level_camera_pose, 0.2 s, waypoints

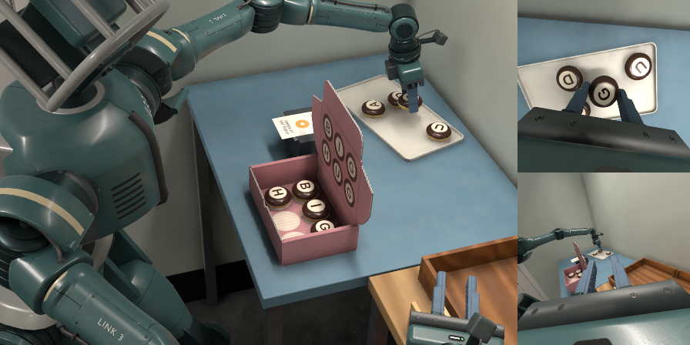R 248 752 657, 22 0 98, 98 -1 -22, 28. L 333 991 1422, 20 98 5, 11 3 -99, 50. Base. Camera 1877, -1 65 76, 100 1 0
R562688414522500598598499478028 L583748606520598505511503401050 B500500500

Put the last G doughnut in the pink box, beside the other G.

L569743602516599502489503401050
